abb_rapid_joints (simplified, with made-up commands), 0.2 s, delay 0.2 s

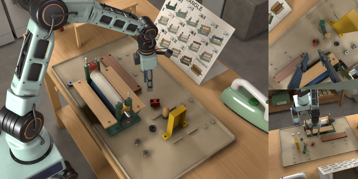R joints -25 29 -30 98 16 53 13, 543 13 140, 6 -2 -100, -41 -91 0, 42. Torso joints 368. Base. Camera -9 -695 1112, 37 55 -75, 83 -56 0
MoveAbsJ [-25.1,29.1,-30.0,98.5,16.1,53.3,13.4], v10, fine, tool0;
g_MoveTo 41.9;
Set_torso [368.3];
Set_base [0.0,0.0,0.0];

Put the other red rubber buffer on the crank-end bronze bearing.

MoveAbsJ [-18.5,38.4,-28.0,92.7,21.0,53.7,12.8], v200, fine, tool0;
Set_base [-0.1,0.1,0.0];
